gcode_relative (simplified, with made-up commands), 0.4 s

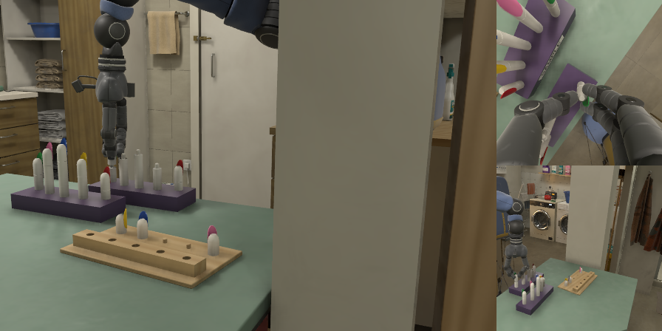R 707 -320 112, 2 -3 -100, -79 -62 0, 3, tips 0 -13 176, 15 14 177, -15 12 177. Camera 1543 561 341, -83 -51 -22, -53 85 2

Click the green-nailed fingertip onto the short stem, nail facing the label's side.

G91 G1 X-0.2 Y-0.5 Z-14.9 A0.0 B0.0 C0.0 S0.0
